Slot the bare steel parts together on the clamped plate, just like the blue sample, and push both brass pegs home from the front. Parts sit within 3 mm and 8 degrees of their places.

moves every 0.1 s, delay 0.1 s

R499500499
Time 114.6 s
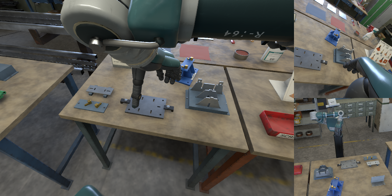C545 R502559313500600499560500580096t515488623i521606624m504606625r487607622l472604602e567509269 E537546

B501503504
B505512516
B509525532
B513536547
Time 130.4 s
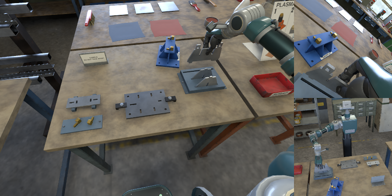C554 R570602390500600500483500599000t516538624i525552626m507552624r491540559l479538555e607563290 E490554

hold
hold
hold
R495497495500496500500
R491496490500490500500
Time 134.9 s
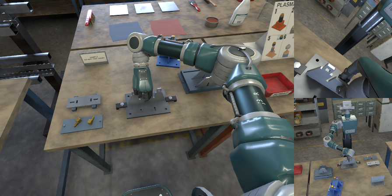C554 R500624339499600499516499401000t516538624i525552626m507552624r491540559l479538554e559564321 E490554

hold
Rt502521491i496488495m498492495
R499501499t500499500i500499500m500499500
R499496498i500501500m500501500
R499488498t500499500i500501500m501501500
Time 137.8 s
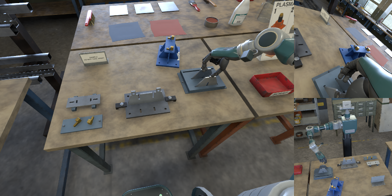C554 R571609363484599496445495583027t515526624i524568625m507568625r490540566l479539560e620554268 E490554

R525508506496531500500
R516510504497525500500
R508509502498517500500
R502507500498510500500
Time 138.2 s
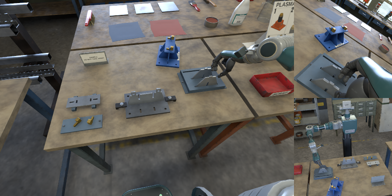C554 R580613365483598497481500598027t515526624i524568625m507568625r490540566l479539560e621554265 E490554

hold
R499501498500501500500
R499499498
R499499499
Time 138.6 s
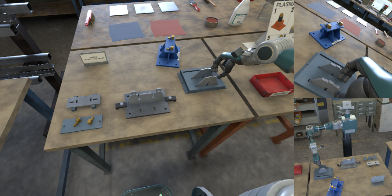C554 R580614365482598497483500599027t515526624i524568625m507568625r490540566l479539560e621554265 E490554

hold
R499500499
R499503498
R499508498
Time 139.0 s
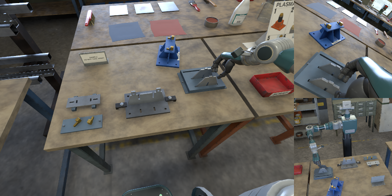C554 R580615365482598497483500599027t515526624i524568625m507568625r490540566l479539560e621554265 E490554

R498513499
R498517499
R499517499
R499515499
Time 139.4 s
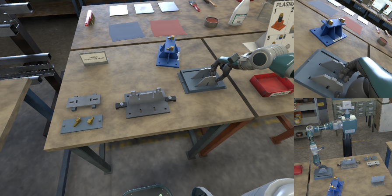C554 R580621365482598497483500599027t515526624i524568625m507568625r490540566l479539560e620555266 E490554

R499511498
R498506498
R499503498
hold
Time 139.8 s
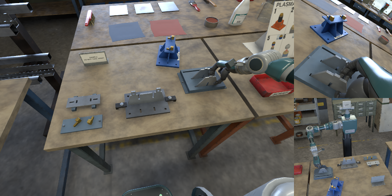C554 R580625365482598497483500599027t515526624i524568625m507568625r490540566l479539560e620556267 E490554

R499499499
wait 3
Rt500505500i500495500m500495500
hold
Rt500505500i500495500m500495500
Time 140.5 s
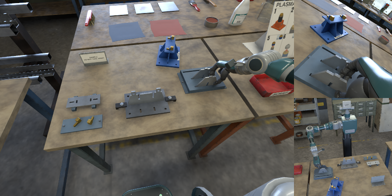C554 R580625365482598497483500599019t515529624i524564625m507564625r490540566l479539560e620556267 E490554

Rt500504500i500495500m500495500
Rt500504500i500495500m500495500
Rt500504500i500495500m500495500
Rt500505500i500495500m500495500
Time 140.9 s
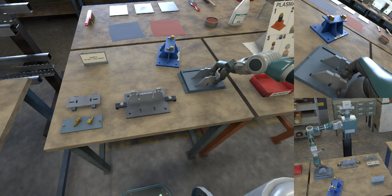C554 R580625365482598497483500599009t515534624i524558625m507558625r490540566l479539560e620556267 E490554

Rt500505500i500495500m500495500
Rt500505500i500494500m500494500
Rt501508497i499496498m499496498
Rt503524489i497489494m499489493r500500498l500500498
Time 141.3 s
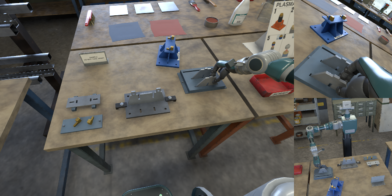C554 R580625365482598497483500599002t515537625i525554626m507554626r490540566l479539560e620556267 E490554

Rt505537479i495483490m498483488r500500497l501500497
Rt506539477i495481490m498481488
Rt506539477i494480490r500500497l501501497
Rr500500497
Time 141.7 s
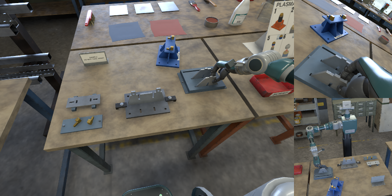C554 R580625365482598497483500599000t515539624i524554625m506554625r490540562l479540556e620556267 E490554

Rt506538478m498480488l500500498
Rr500501497l500500498
hold
Rr500501497l500501498
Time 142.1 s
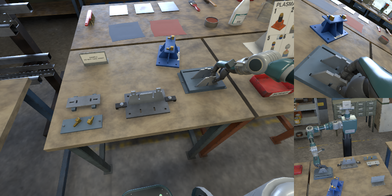C554 R580625365482598497483500599000t515539624i525554625m507554625r490541558l478540553e620556267 E490554

hold
hold
Rr500501499l502497502
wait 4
R498498498
hold
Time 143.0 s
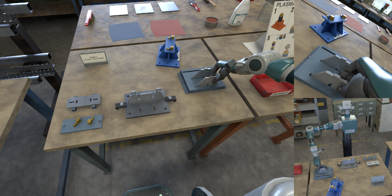C554 R580625365482598497483500599000t515539624i525554625m507554625r490542557l480538554e620556266 E490554

hold
R499498499
hold
hold
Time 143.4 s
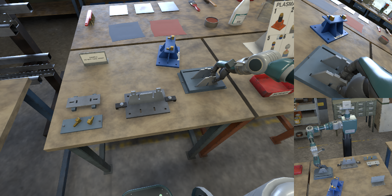C554 R580625365482598497483500599000t515539624i525554625m507554625r490542557l480538554e620556267 E490554

R499496498
R499493498
R499486498
R499480498
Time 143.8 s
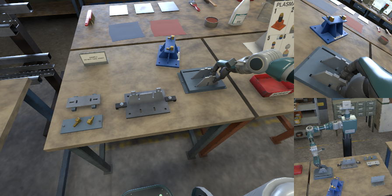C554 R580622365483598497483500599000t515539624i525554625m507554625r490542557l480538554e620555266 E490554

R499474498
R499473498
R499477499
R499485499
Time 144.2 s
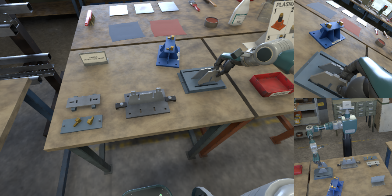C554 R580613365483598497483500599000t515539624i525554625m507554625r490542557l480538554e621554264 E490554

hold
hold
hold
hold
hold
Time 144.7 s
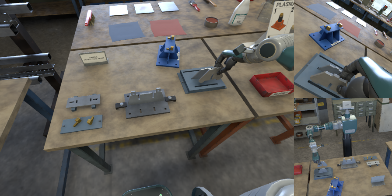C554 R580611365483598497483500599000t515539624i525554625m507554625r490542557l480538554e621554264 E490554

hold
R498499499
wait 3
R492495497500496500500
R482491495499492500500
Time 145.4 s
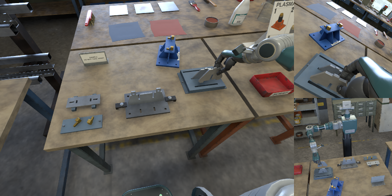C554 R579611365483598497482500598000t515539624i525554625m507554625r490542557l480538554e620554265 E490554

R467486493499485500500
R454482491499478500500
R445479489499474501500
R441477487499472501500
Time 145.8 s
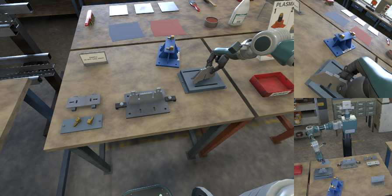C554 R564605362484598491457502590000t515539624i525554625m507554625r490542557l480538554e618554271 E490554

R439477487499471501500
R438478487499471501500e482497535
R437484486499471501500e478497538
R437490486499471501500e474499539
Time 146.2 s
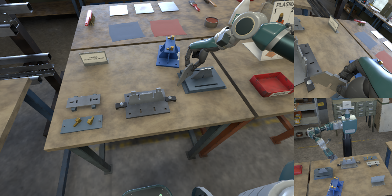C554 R535596355489598483420502560000t515539624i525554625m507554625r490542557l480538554e611554286 E490554

R436495486499471501500
R436498486499472501500
R436502486499472502500
R438503486498473502500e453505539
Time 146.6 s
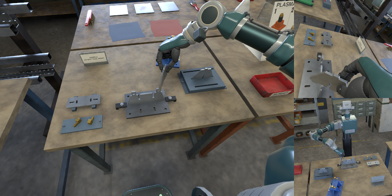C554 R511595350496598479403501525000t515539624i525554625m507554625r490542557l480538554e595556304 E490554

R447506488499476501500e457506531
R459508490500480501500e462507524
R476513493499487501500e475509514
R489514496499492501500
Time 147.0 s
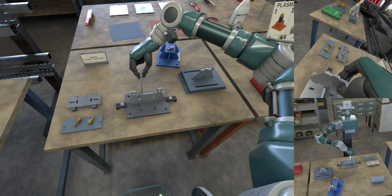C554 R491600345502597476401500490000t515539624i525554625m507554625r490542557l480538554e580558314 E490554

R496512498500495501500
R498507499
R499503499
hold
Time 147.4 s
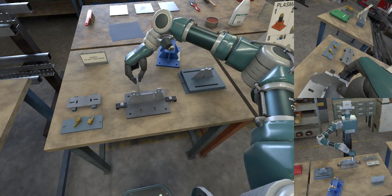C554 R490604345502597476401498485000t515539624i525554625m507554625r490542557l480538554e578561314 E490554

hold
hold
R499500498
R500501497500500499500
R501503497
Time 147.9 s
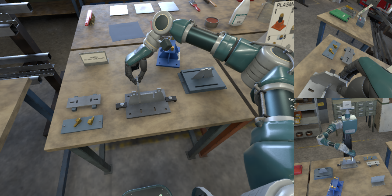C554 R490605345502597476401499485000t515539624i525554625m507554625r490542557l480538554e578561314 E490554

R501504498
R501505498
R500506498
R499508499
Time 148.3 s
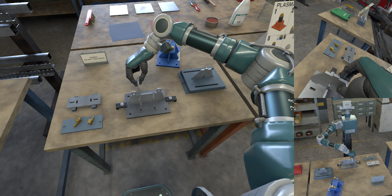C554 R490607344503597477401499485000t515539624i525554625m507554625r490542557l480538554e579562314 E490554

R499510499
R500513499
R500515499
R499512499
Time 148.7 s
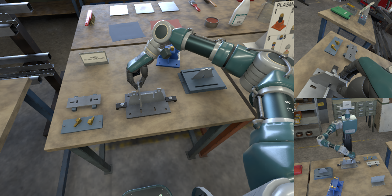C554 R491613344503597477401499485000t515539624i525554625m507554625r490542557l480538554e578565314 E490554

R499508498
hold
hold
R499499499
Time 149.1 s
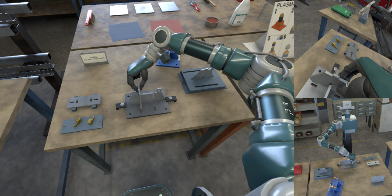C554 R490616344503597477401499485000t515539624i525554625m507554625r490542557l480538554e578566313 E490554

R499499499
hold
R499499499
R499500499
R499502499499500500500e500499500
R499504499
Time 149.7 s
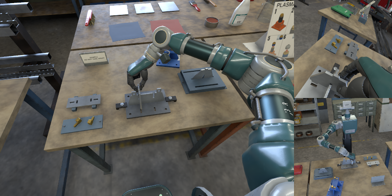C554 R490616344503597476401499485000t515539624i525554625m507554625r490542557l480538554e578566314 E490554

R499507499
R499509499
R499511499
R499511498
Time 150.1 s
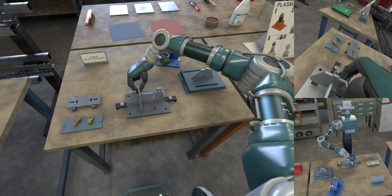C554 R490620344503597476401499485000t515539624i525554625m507554625r490542557l480538554e578568314 E490554

R499508498
R500505499
R500504499
R499505499
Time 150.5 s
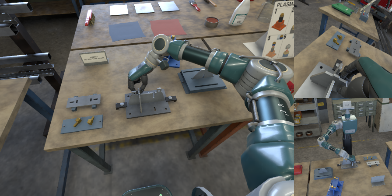C554 R491624344502597476401499485000t515539624i525554625m507554625r490542557l480538554e578570313 E490554

R499504499
R499503499
hold
hold
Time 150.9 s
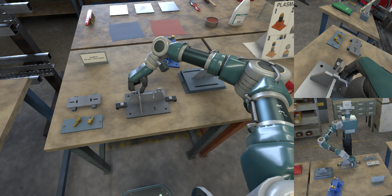C554 R490625344502597476401499485000t515539624i525553625m507554625r490542557l480538554e577570313 E490554

Rt502521492i497490496m499489495l499500500
R500500499t499500500i500499500m500499500l500500501
R500495499t500499500i500501500m500501500l501500500
R500488498t500499500i500502500m499502500l501500500
